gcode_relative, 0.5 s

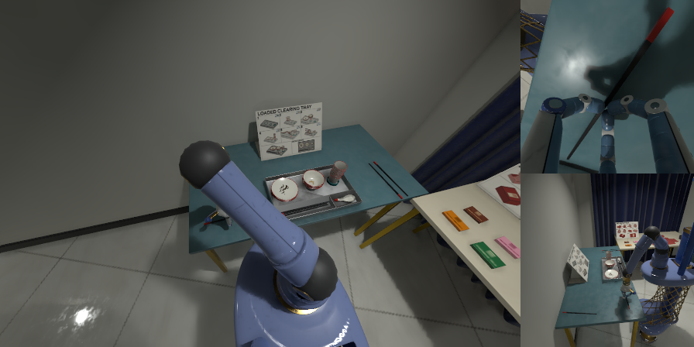R 404 199 804, 0 -1 -100, 100 3 0, 4, tips 0 -13 133, 7 5 133, -7 5 133. Base. Camera 14 135 1601, 61 -14 -78, -23 -97 0

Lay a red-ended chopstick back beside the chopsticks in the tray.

G91 G1 X-3.3 Y-103.7 Z49.5 A0.0 B0.0 C0.0 S0.0
